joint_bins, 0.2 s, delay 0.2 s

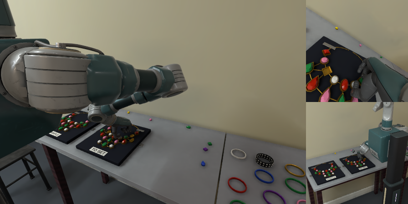R joints 78 17 -120 119 30 -94 132, 412 15 27, 7 -1 -100, 96 -26 7, 14, tips 16 27 104, 17 68 107, 7 44 74, -10 41 65, -22 38 59. Torso joints 722. Base. Camera -107 -435 491, 82 43 -39, 45 -89 -3

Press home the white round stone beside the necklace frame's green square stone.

128 128 128 129 128 128 128 46 129 126 129 128 128 128 128 128 128 128 128 129 128 128 128 128 128 128 128
